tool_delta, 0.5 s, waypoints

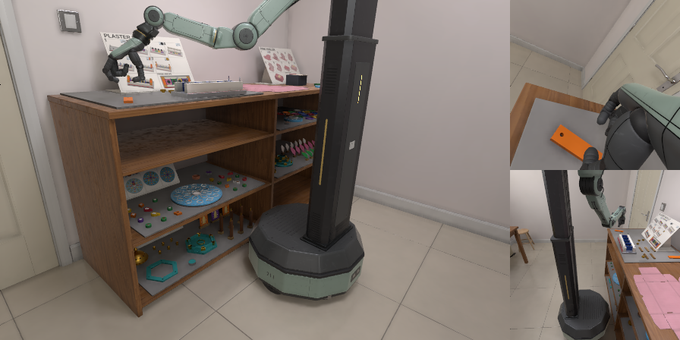R -481 89 1146, 0 100 0, -92 0 -39, 27, tips 22 24 129, 22 88 130, 8 52 90, -13 48 80. Base. Camera 1045, 1 35 94, 100 -2 0

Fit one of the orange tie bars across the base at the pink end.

R501500535500500500501t500499500i500500500m500500500r500500500
